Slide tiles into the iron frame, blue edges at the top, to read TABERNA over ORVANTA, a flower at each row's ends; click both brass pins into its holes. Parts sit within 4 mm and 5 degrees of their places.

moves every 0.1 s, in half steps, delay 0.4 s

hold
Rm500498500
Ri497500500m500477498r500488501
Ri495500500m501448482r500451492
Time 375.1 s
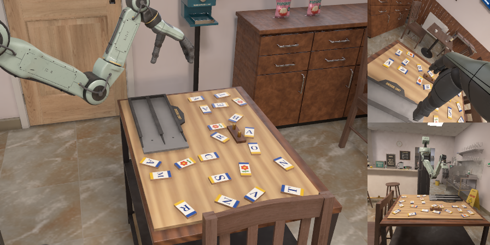C531 R488654623500600500598500521115t519487648i527625649m505626650r484626645e419664578

Ri493500499m502435455r502430465
Rm502453449r503440438
Rm502479464r504471444
hold
Rm501498492r500500491
Rm500500494r500500498
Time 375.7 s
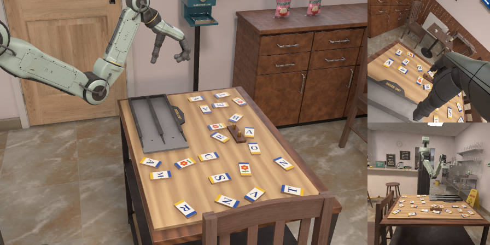C531 R488653623500600500598500521083t519487647i521622650m507557609r485555611e419664578

B504500497
B514500488
B528499476
R511506498 B540499466
R512506497 B547498461
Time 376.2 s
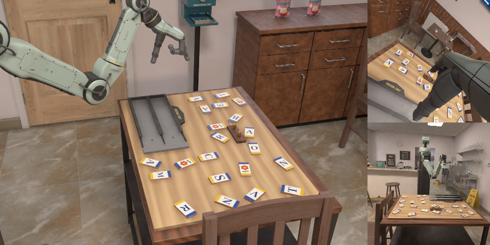C531 R488653622500600500598500521080t520487647i520621650m508552590r487548580e419664578

B550498458
B548498459
B542499465
B532499473
B520499482
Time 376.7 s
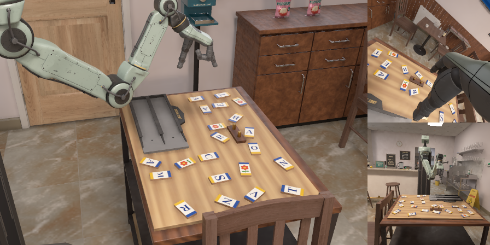C531 R518654607500600500600500510081t520487647i520621650m508553590r487548580e440664573

R493496503
hold
hold
hold
R506504499
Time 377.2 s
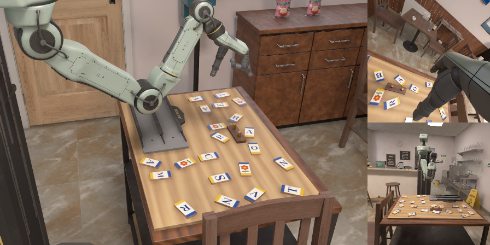C531 R544654591499600500600501499081t520487647i520621650m508553590r487548580e466663563

hold
hold
hold
hold
hold
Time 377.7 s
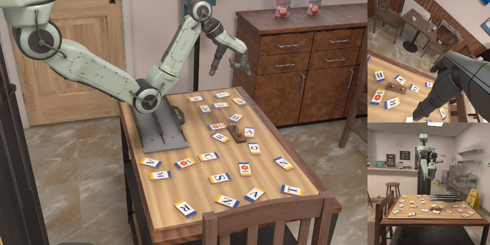C531 R543654591500600500600500499081t520487647i520621650m508553590r487548580e465664563

R493514493500506500500t500502501i500499500
R482528484500512500500t500506501i500495500
R465552473500522500500t500509501i500493500
R453574459500532500500t500511501i500494499
R446588451500538500500t500509500
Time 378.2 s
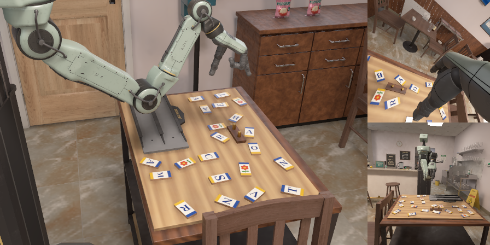C531 R542655591500600500600500497080t520487648i520620650m508553590r487548580e464665563

R444592447498540499500t500506499i500495499
R441594448497542500500t500505498i500493499
R440594449499542502500t500507500i500491496
R441594448499540502500t500509500i500490490
R443594446497540500500t500509495i501490485
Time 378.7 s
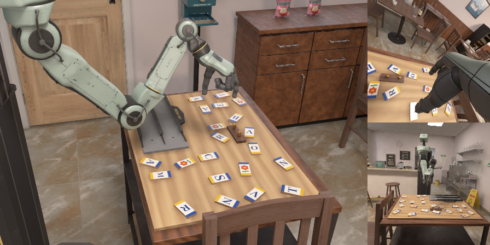C531 R530675580501600500595499468060t520501649i520609650m508553590r487548580e447681557

R441594448497542500500t500511488i500496492
R442592451498542499500t501510484i501497492
R445590453498540499500t501507489i500498497
R451584455499536502500t500508502i502490494m500500498r500500498
R463562466499526502500t499498503i500500499m500500499r500500499
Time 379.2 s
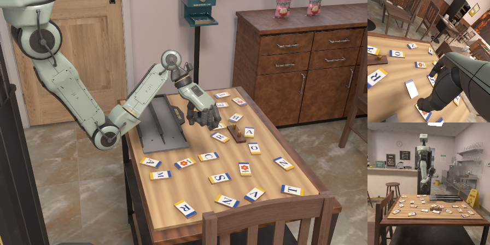C531 R513701565501600499575499434039t520515644i521593636m508553590r487548580e426693547

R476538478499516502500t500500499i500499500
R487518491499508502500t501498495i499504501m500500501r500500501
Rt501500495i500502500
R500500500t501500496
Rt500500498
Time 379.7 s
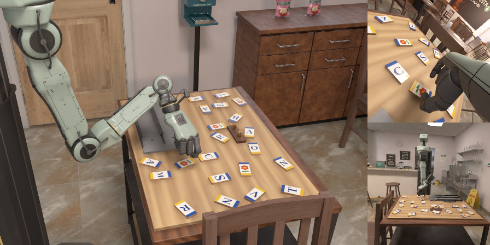C531 R501720555501600499553498415030t520521637i522589632m508553589r487548579e413697539

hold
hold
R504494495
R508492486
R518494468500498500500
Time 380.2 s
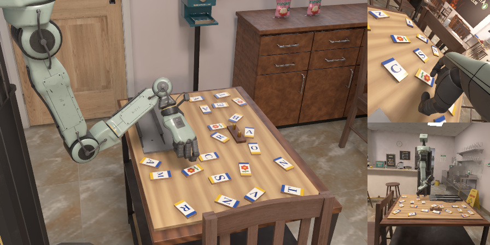C531 R501721554501600498552498414031t521522631i522591632m508553589r487548580e413697539

R526498457
R524504460501498498500
R517508473
R508504486
hold
hold
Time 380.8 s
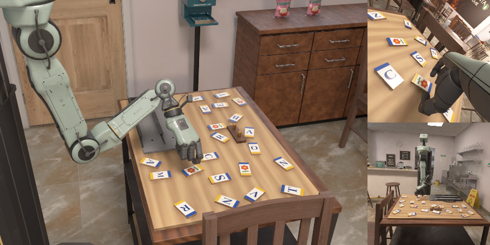C531 R505720548501600498553498415031t521522631i522591632m508553589r487548580e414697538

hold
R500524500
R499544502
R497542500
R498530499
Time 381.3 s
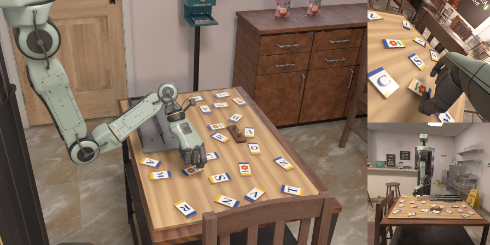C531 R507720544501600499553498415031t521522631i522591632m508553589r487548580e414697537

R500516500
R500504500
hold
hold
R500502500
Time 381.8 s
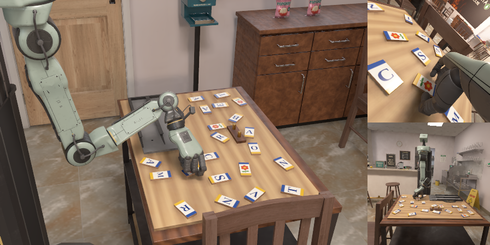C531 R507730544501600499553498415031t521522631i522591632m508553589r487548580e411698536

R500506500
R500510500
R500510500
R500508500
R500510500
R500512497499500502500
R500500500
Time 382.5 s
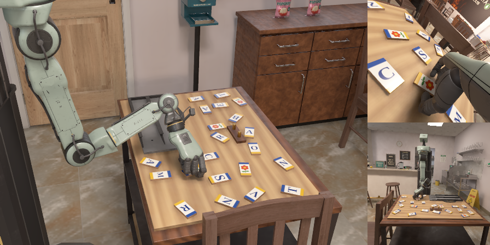C531 R507731544501600499553498415031t521522631i522591632m508553589r487548580e410698535

R500500500500500500500
Rt500499500
hold
hold
hold
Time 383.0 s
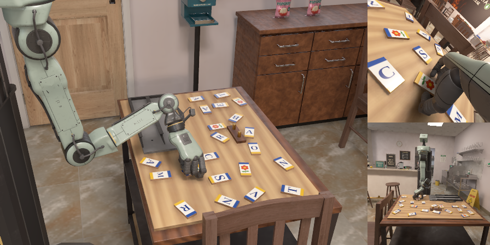C531 R507731545501600498553498415031t521522631i522591632m508553589r487548580e411698536

R500504500499500502500
R500510500
R500512500
R500514497
Rt501500501
R500514500i499500501
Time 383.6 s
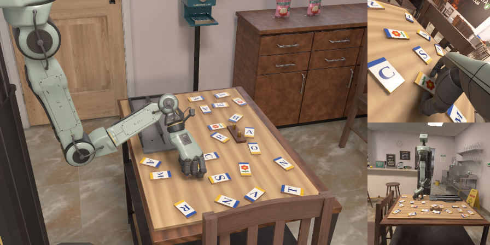C531 R507731544501600498553498415032t521521630i522591632m508553589r487548580e411698535

Rt500500502
Rt501499502
Rt501502500i500498500
Rt501505499i501494499
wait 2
Rt501503500i501495500
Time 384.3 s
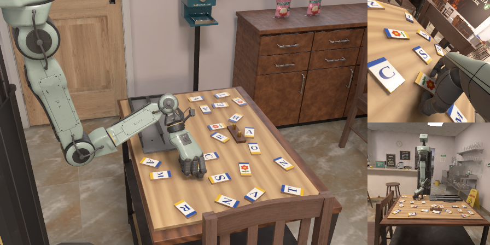C531 R507732545501600498553498415031t521522630i521591631m508553589r487548580e411698535

R498510499t501504500
Ri501496501
Rt500504501i500496501
Ri500496501
Rt500499500i499500500
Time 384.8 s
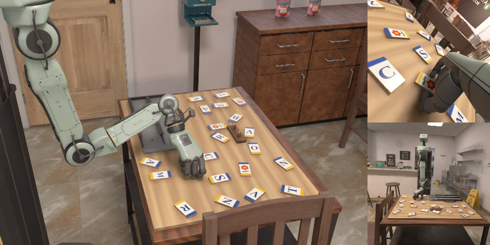C531 R507732544501600498553498415023t522526628i523584630m508553589r487548580e410698535

Rt500502499i500498499m500500498r500500498
Rt501505498i501495498m500500496r500500496
Rt501506499i501494499
R500498500t501506499i501493499m500500496r500500496
R500486500m500500496r500500497
R500478500t500506499i501493498m500500496r500500497
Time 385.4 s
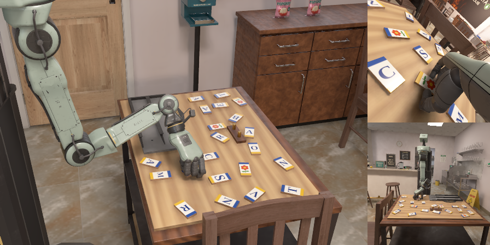C531 R507732544501600498553498415020t522528628i523582629m508553588r487548579e410698535

R500470500500498500500m500500496r500500497
R499460502500494500500
R498452506500488500500m500500496r500501497
R498462513500474500500
R494478518500458500500
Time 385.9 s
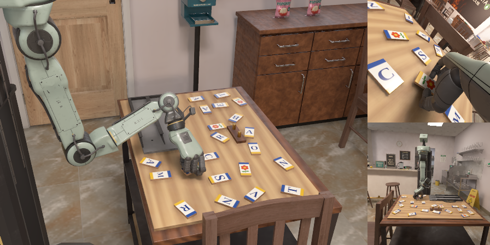C531 R507728544501600498554498416018t522530629i523581630m508553581r487548573e411698536

R491492523500448500500m500501498r500501498
R490498525500444500500
R491500526500442500500
R491502526500440500500r499502499
R490502527502440501500
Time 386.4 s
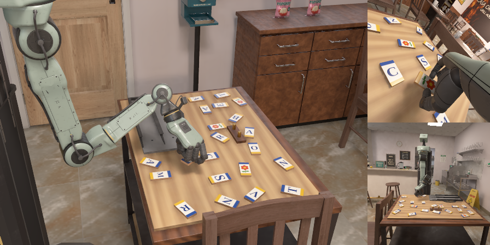C531 R505720548501600498577498436018t522530629i523581630m508553577r487550569e407699534

R490500527503440500500
R492500529503440500500
R491502526502442501500
R491500526502442501500
R492500529503442500500
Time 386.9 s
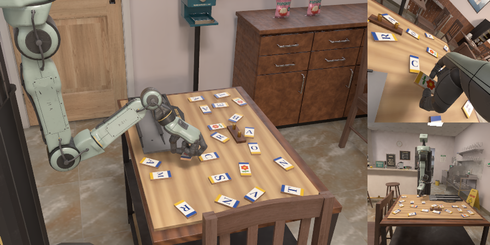C531 R503720556501600499599498488019t522530629i523581630m508554576r486552568e398699530

R492500529503440500500
R490500527502440501500
R490500527502442501500
R490502527502442501500
R492502529500440503500
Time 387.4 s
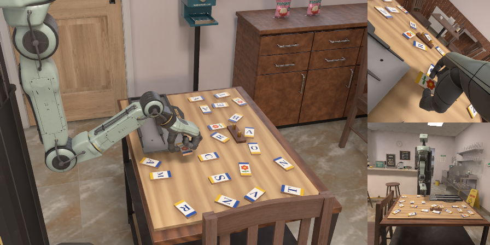C531 R500720564502600500590498544019t522530629i523581630m508554576r486552568e398699529

R492500529500440503500
R490500527502442501500
R490502527502442501500
R490504527500440503500
R490508527499440502500
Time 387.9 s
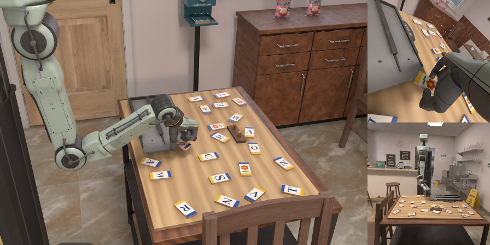C531 R498720572501600501552499585019t522530629i523581630m508554576r486552568e409699531

R490512527499444502500
R491514526500448503500
R493510520502460501500
R495506511502476501500
R496502505499490502500
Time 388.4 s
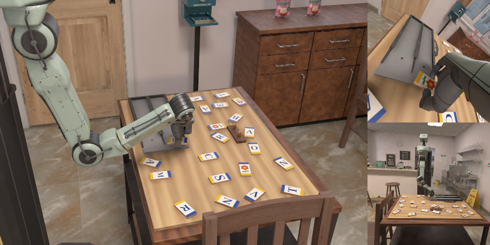C531 R495722578501600501503499600019t522530629i523581630m508554576r486552568e419696533

R499500502500498500500
hold
hold
R501514506
R500526510502502501500
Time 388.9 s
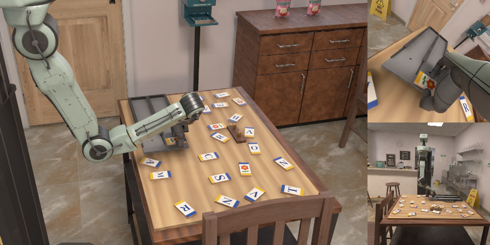C531 R494724582500600501477499597019t522530629i523581630m508554576r486552568e427694536

R500524510
R499516509
R496510512
R494506518
R493504534
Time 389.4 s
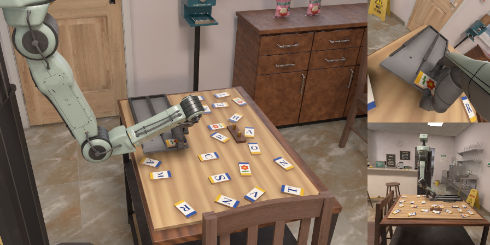C531 R494728584499600502478498597019t522530629i523581630m508554576r486552568e426694536

R488506548
R487506552
R487506555
R487506555
R487506549
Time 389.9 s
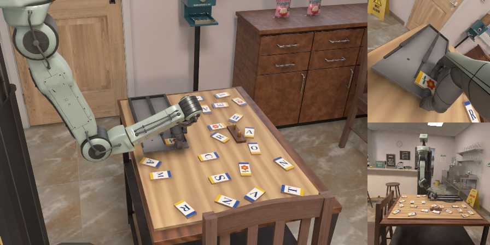C531 R492729591499600502478498597018t522530628i523581630m508554576r486552568e425695538

R489506532
hold
hold
hold
R500500500500500500500
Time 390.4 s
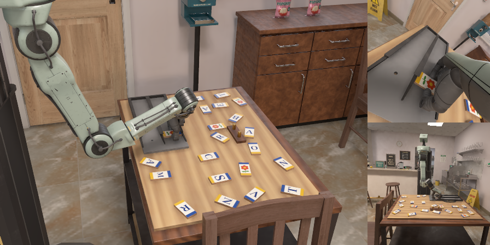C531 R489729604499600502478498597018t522530628i523581630m508554576r486552568e425694542

hold
hold
hold
R500500500
hold
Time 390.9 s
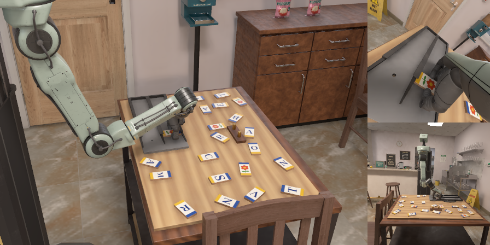C531 R489729604499600502478498597018t522530629i523581630m508554576r486552568e425694542

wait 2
Rt500504498i501495498
R500504500t500501500i500498500
R498506499t500499500i500501500
hold
Rt500498500i500501500
Ri500501500
Rt500496500i499504500
Rt500492502i499508501m500499504r500498504
R500504500t498490504i498510503m500500507r500499506
Rt498490505i498510504m500500507r500499506
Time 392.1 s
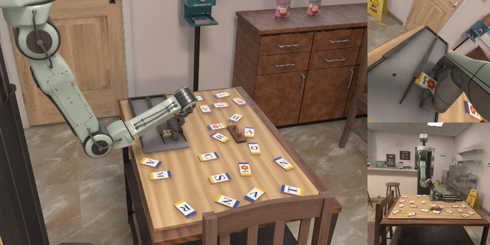C531 R489729604499600502478498597021t522529628i523583630m508554576r486552568e425694542

Rt499492504m500500507r500499506
Rt499493503m500499506r501499505
Ri499503502m500499505r501498505
Rt500495503
R501508498t501495503m500500502
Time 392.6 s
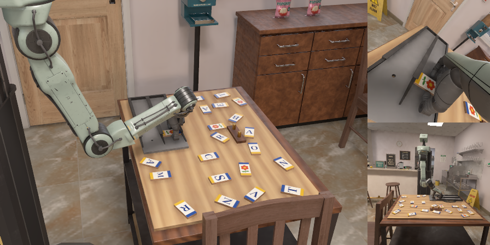C531 R489729604500600502478498597032t520521630i521592632m508553583r486550574e425694542

R501500498i499501501
R500490497i500500501
R501482498t501497501i500498499
R505472496t501503498i501497498
R519460484501504498500t500505497
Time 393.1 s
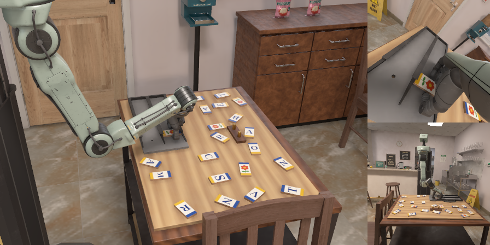C531 R489728604500600502478498597035t520520632i521595634m508552589r487548579e425694542

R538454468501506498500i500498499
R559456449501508496500i500499500
R577460435501512496500
R584464428501514496500t500501500
R588464426500514493500
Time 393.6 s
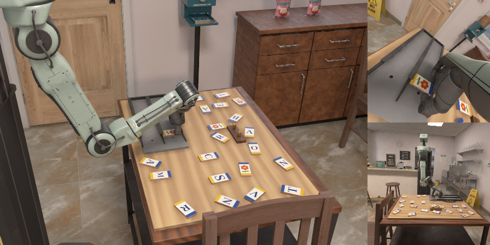C531 R494719601501600502480498598033t521520631i521592632m508552590r487548579e429693542

R587464424500514493500
R585464426500514493500
R587464427497514493500
R587464427497514493500
R587464427499514492500
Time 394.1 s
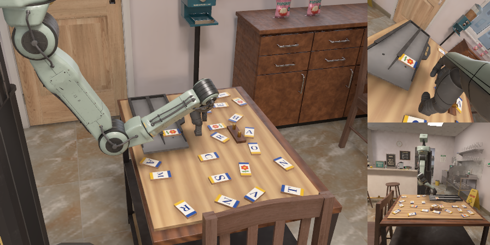C531 R517708581506600504492497600031t521522631i521591632m508552590r487548579e443687536

R585464426499514492500
R585464426500514493500
R587464427500514493500
R588462426499514492500
R585462426499514492500
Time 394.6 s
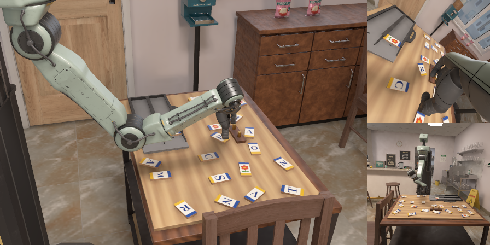C531 R539699562512599502504497600031t521522631i521591632m508552590r487548579e456679530

R584464428499514492500
R587464427499514492500
R587464427497514490500
R585464430496514492500
R574468438497514493500
